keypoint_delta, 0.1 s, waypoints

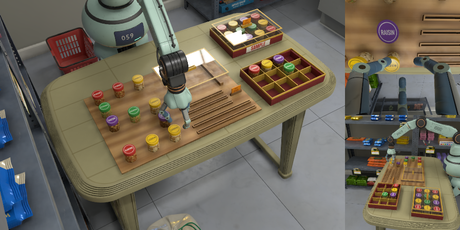R -35 959 874, 3 100 -1, 100 -3 -3, 56, tips 0 -36 146, 31 18 147, -31 18 146. Base. Camera 1048, -5 73 68, 100 6 0

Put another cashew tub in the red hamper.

R476500479500500498500500498t500500500i500500500m500500500 B500500500
